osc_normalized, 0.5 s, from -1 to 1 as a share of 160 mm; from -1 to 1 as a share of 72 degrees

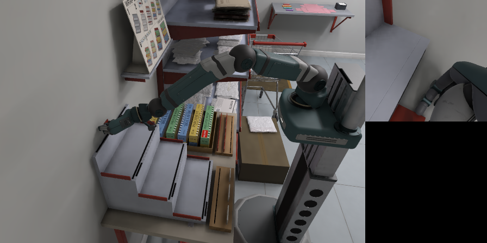R 859 295 1216, 89 -26 -37, 31 95 8, 20, tips 17 7 125, 20 40 116, 7 44 74. Base. Camera 406 985 1845, 15 -77 -62, -98 -18 -1

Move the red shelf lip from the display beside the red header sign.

[0.003, -0.011, 0.027, 0.069, 0.000, -0.014, 0.90, 0.000, 0.000, 0.000, 0.006, 0.010, -0.003, 0.000, 0.000, 0.000, 0.000, 0.000, 0.000]
